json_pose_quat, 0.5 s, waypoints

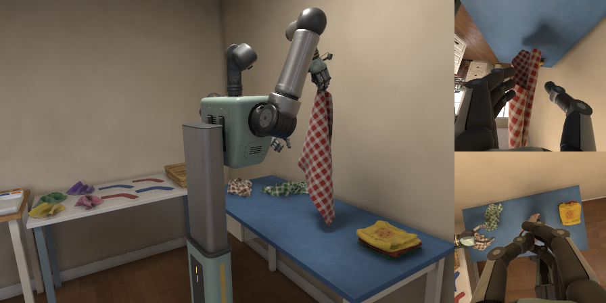R 514 -50 1544, 43 2 -90, -15 -98 -9, 0, tips 0 -2 142, 23 -4 142, 0 15 149, -23 2 144. L 548 251 1210, -1 -74 -67, 100 -1 -1, 50, tips 0 34 145, 23 -33 147, 0 -33 147, -23 -33 147. Base. Camera -630 -1044 1559, 51 84 -21, 85 -53 -5
{"right": {"position": [0.514, -0.050, 1.544], "rotation": [0.028, -0.972, 0.084, -0.217], "gripper": 0.000, "thumb": [0.000, -0.002, 0.142], "index": [0.023, -0.004, 0.142], "middle": [0.000, 0.015, 0.149], "ring": [-0.023, 0.002, 0.144]}, "left": {"position": [0.548, 0.251, 1.210], "rotation": [0.284, 0.647, 0.645, -0.292], "gripper": 0.050, "thumb": [0.000, 0.034, 0.145], "index": [0.023, -0.033, 0.147], "middle": [0.000, -0.033, 0.147], "ring": [-0.023, -0.033, 0.147]}, "base": [0.000, 0.000, 0.000]}

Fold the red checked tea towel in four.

{"right": {"position": [0.506, -0.046, 1.544], "rotation": [-0.012, -0.976, -0.049, -0.210], "thumb": [0.000, 0.012, 0.133], "middle": [0.000, -0.005, 0.141], "ring": [-0.023, -0.003, 0.141]}, "left": {"thumb": [0.000, 0.035, 0.145], "index": [0.023, -0.032, 0.147], "middle": [0.000, -0.032, 0.147]}}
